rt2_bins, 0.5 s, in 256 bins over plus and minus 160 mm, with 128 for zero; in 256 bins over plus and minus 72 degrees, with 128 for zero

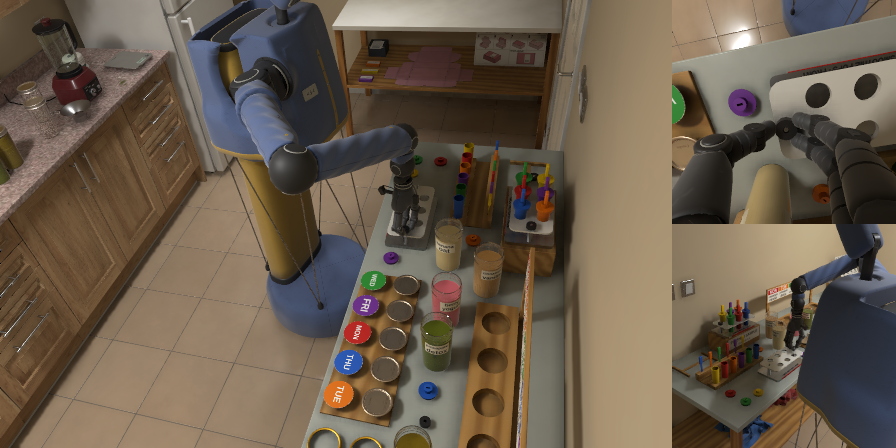R 581 -214 88, -1 0 -100, -2 100 0, 19, tips 0 -21 176, 15 20 178, -15 20 178. Base. Camera 1220 -1433 1397, -44 59 -68, 85 51 -11

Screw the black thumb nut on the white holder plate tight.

0 126 129 128 127 128 38 249 128 128 128 128 128 128 128 128 128 128 128 128
